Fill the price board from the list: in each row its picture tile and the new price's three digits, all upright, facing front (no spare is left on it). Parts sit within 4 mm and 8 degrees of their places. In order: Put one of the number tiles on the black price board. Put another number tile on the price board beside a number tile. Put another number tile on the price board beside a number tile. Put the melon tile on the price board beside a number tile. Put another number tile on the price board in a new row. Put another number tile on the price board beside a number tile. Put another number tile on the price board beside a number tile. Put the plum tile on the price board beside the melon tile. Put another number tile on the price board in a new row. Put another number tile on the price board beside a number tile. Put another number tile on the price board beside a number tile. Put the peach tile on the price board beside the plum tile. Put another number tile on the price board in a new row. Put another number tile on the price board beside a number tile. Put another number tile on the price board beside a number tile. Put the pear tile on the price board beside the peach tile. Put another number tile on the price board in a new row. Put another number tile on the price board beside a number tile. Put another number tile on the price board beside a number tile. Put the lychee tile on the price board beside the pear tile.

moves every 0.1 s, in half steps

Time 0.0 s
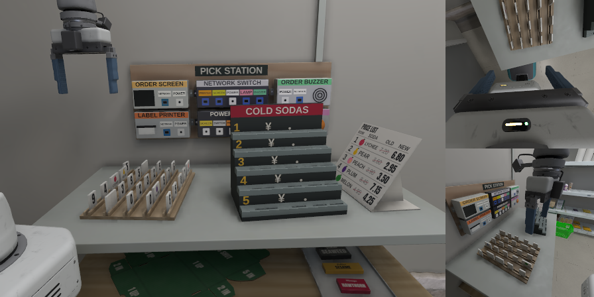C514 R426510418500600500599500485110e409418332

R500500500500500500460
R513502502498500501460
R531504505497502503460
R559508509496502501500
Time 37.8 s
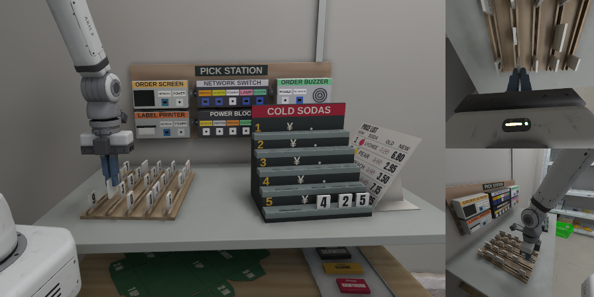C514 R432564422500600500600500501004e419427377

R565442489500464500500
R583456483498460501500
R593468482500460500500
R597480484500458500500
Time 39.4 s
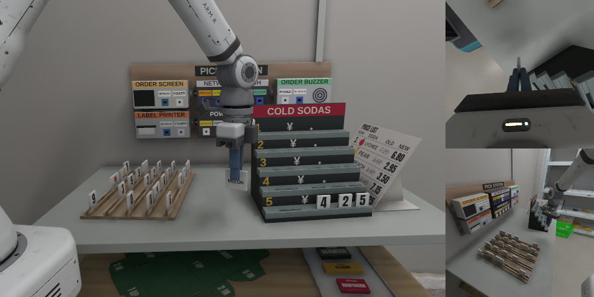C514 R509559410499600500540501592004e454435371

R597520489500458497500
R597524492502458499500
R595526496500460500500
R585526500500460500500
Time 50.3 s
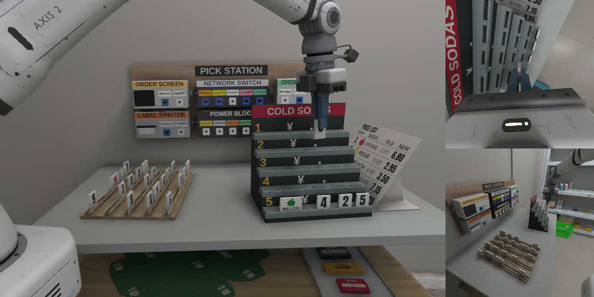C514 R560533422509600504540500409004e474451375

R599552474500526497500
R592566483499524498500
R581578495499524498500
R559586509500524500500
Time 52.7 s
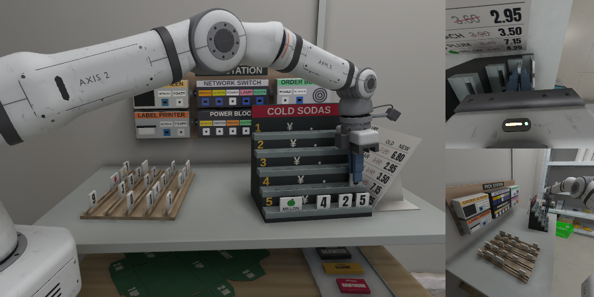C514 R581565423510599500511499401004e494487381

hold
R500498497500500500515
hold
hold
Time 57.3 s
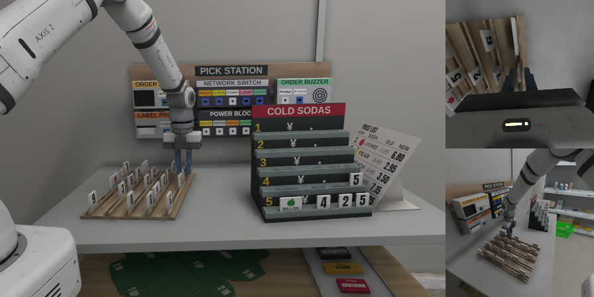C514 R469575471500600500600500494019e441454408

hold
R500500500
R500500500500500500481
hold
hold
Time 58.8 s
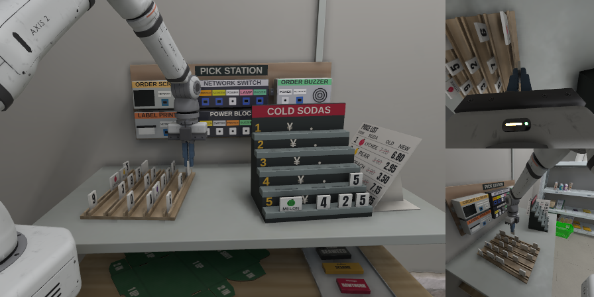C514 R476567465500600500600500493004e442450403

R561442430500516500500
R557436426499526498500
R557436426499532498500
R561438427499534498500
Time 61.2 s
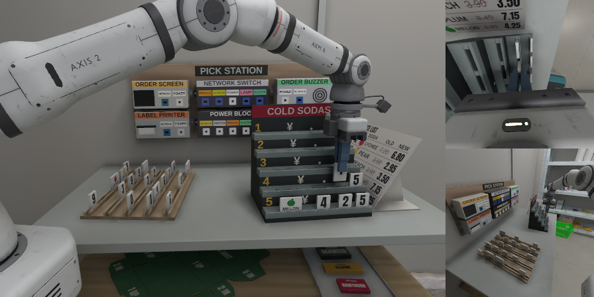C514 R571559421499600499511499401004e491477380

hold
R500498500502500499500
hold
R500500500
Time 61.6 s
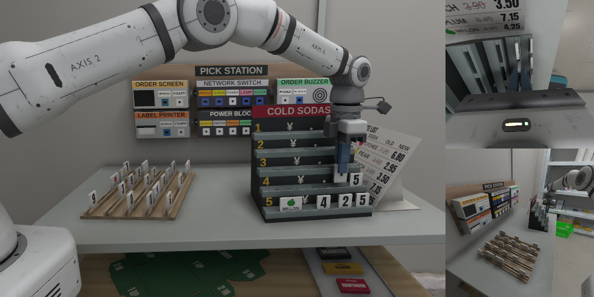C514 R571559421500600500511500401004e491478380

hold
R500504500
R501510502
R501518502500502500500
R500522503
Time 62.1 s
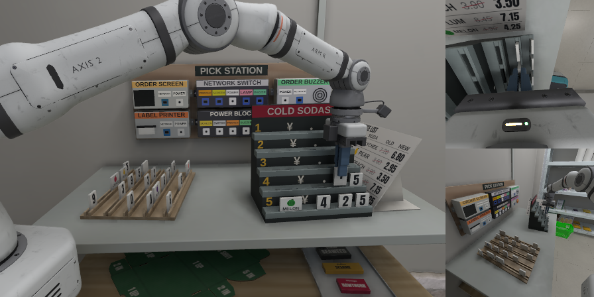C514 R571562422500600500510500400004e491479380

R500524500
R499522498
R502518499
hold
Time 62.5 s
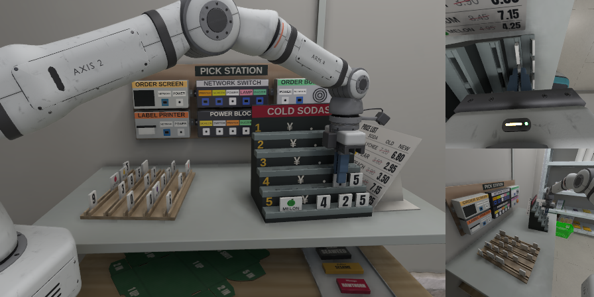C514 R571566422500600500510500400004e492480381

hold
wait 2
R502500499500500500515
hold
hold
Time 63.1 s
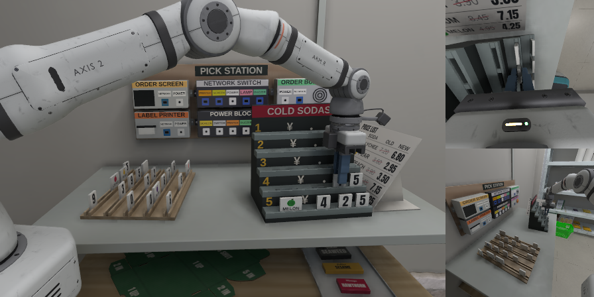C514 R571566421500600500510500400015e492481381

R500500500
hold
hold
R500492500
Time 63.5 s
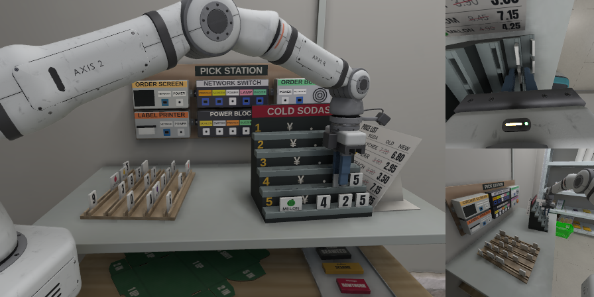C514 R571566421500600500510500400019e492481381

R500472500
R493450501500496500500
R477436501500490500500
R452432503500482500500
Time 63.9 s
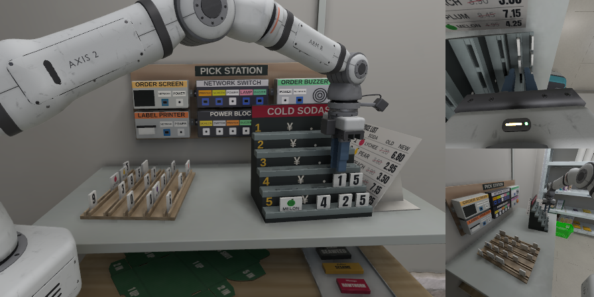C514 R568556422500600500514500401019e490475380

R423436506500474500500
R402448509500470500500
R390460514500468500500
R387470514500466500500
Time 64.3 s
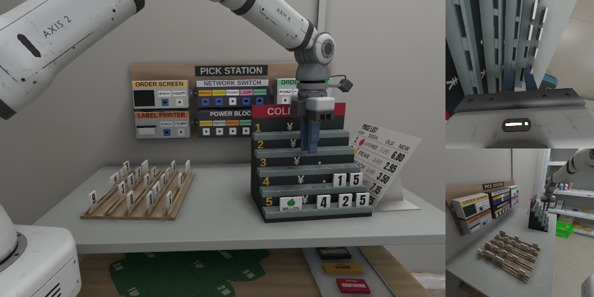C514 R548546424500600500535500406019e476456378

R384478517500466500500
R383484518498468501500
R385488521498468501500
R387492522498466501500
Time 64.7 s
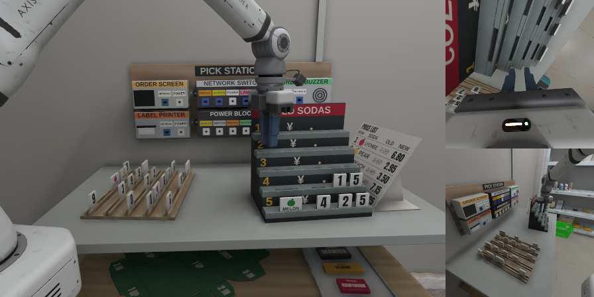C514 R525543428501600500556499417019e461442377

R386498525501466502500
R385502529501468502500
R386506531500468500500
R386508534498466501500
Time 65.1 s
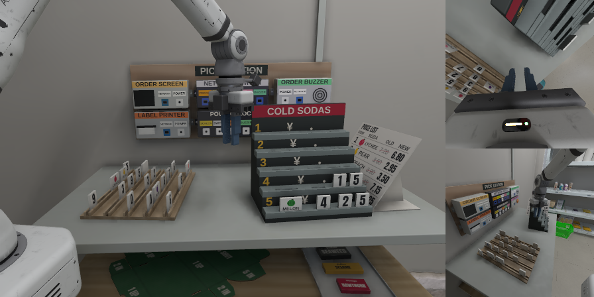C514 R502544434501600500574499432019e449435377

R389514537498466501500
R392520541501468502500
R396524549501468502500
R400528553501468502500
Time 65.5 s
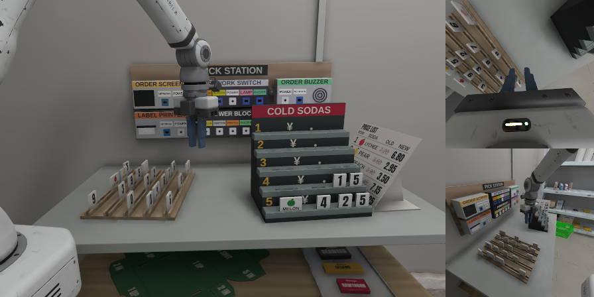C514 R480548443500600500587500451019e440433381

R405536559500466500500
R412544564500466500500
R422550571500466500500
R436554575501468502500
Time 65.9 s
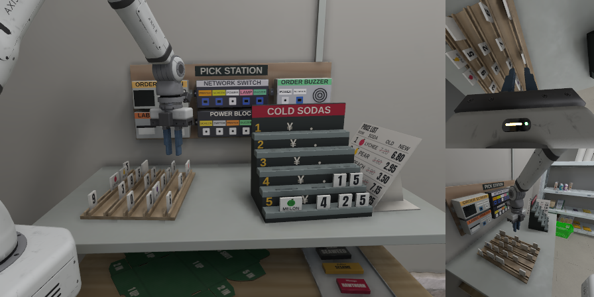C514 R463557457501600500596499473019e434437390

R453556576501468502500
R467552569501470502500
R482540553500474500500
R491526532500482500500
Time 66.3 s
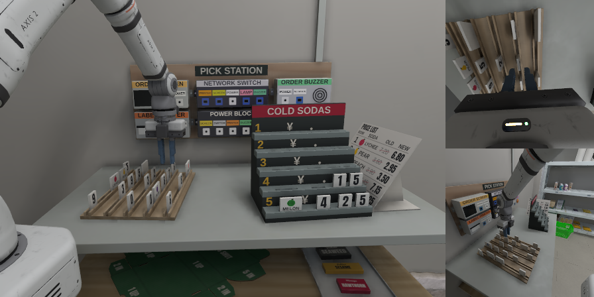C514 R457566470501600499600499493019e433446403

R496510514
hold
hold
R502500499
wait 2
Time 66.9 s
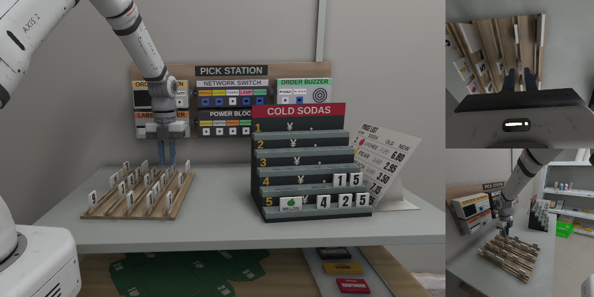C514 R457567470500600500600500495019e433448404

R500518500
R501538502
R501544502
R500532500
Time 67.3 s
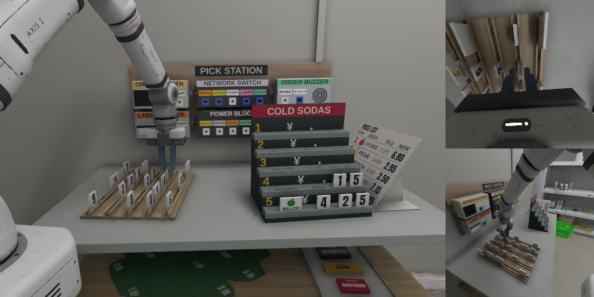C514 R457573471500600500600500495019e434451407

R500518497
R499510498
hold
R500500500
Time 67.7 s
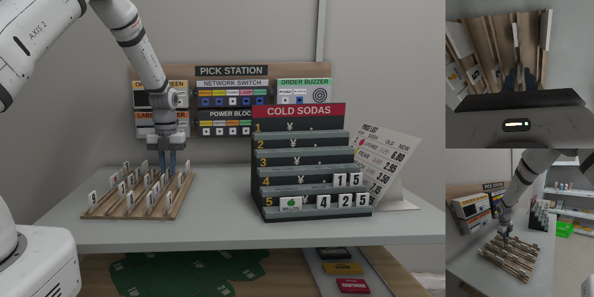C514 R457576471500600500600500495019e434452408

R500498500500500500481
hold
hold
R500500500
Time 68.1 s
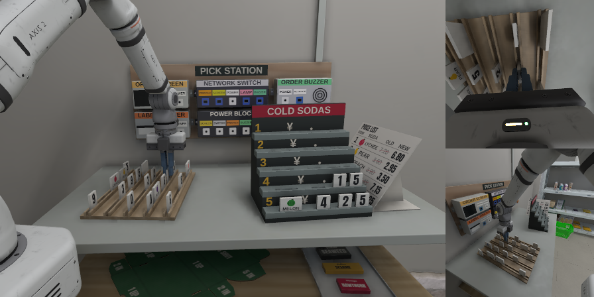C514 R457576471500600500600500495005e434452408

hold
hold
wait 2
R500480500
R503460497
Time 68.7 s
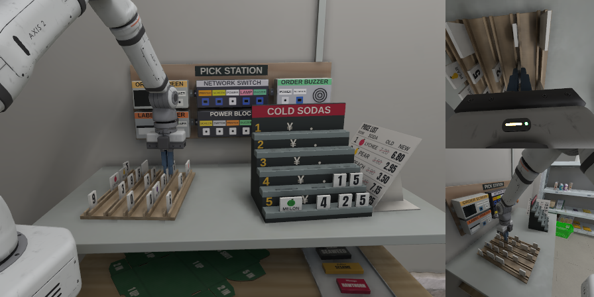C514 R457574471500600500600500495004e434452408

R511436491500508500500
R521428479500518500500
R541426464500528500500
R559432449500536500500
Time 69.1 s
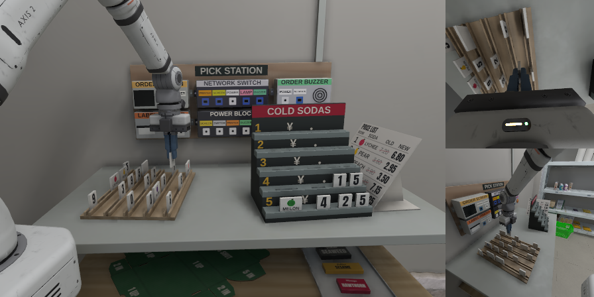C514 R463560466500600500598500481004e434444400

R573444438500540500500
R581456434500540500500
R582468433500540500500
R585474433500540500500
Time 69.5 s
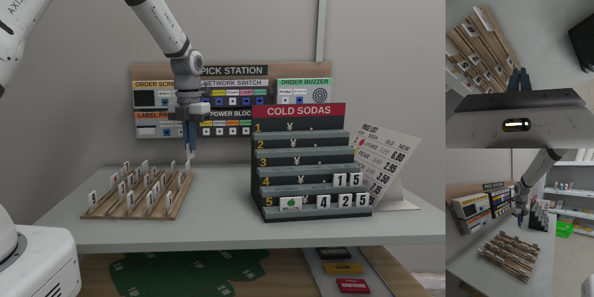C514 R479551452500600501589500454004e439438389

R587478432497540500500
R588482433497538500500
R589488435499538498500
R589490435500540500500
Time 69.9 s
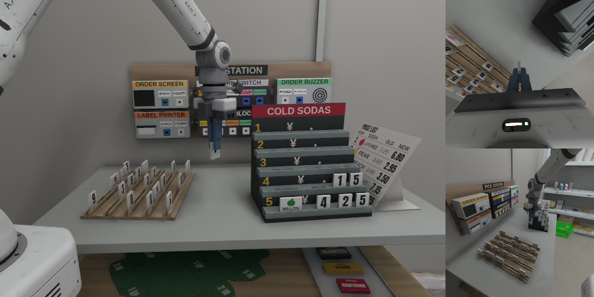C514 R497548439500600500573500431004e446436382

R592494435500540500500
R593496437500540500500
R595500438499540498500
R595502441499540498500
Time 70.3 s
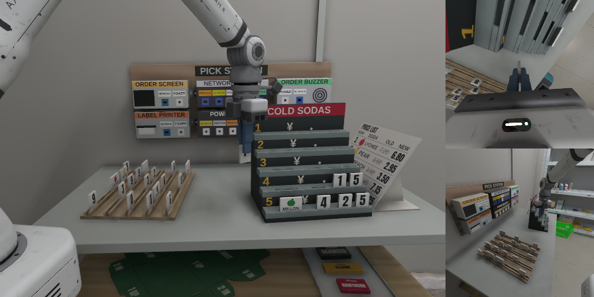C514 R516547426500600500550500414004e454437376

R596504445499538498500
R598508448500538500500
R601512454500540500500
R602518461500538500500
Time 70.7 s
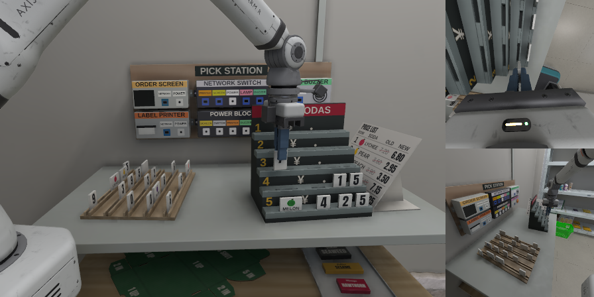C514 R535549415499600500524500403004e466443373

R602526474499532498500
R598532491499524498500
R583536515500514497500
R564536534
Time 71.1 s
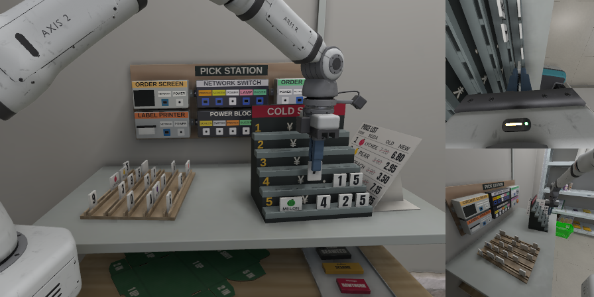C514 R554556415500600500510500400004e479456375

R537528539
R519520534500500500500
R506510519
hold
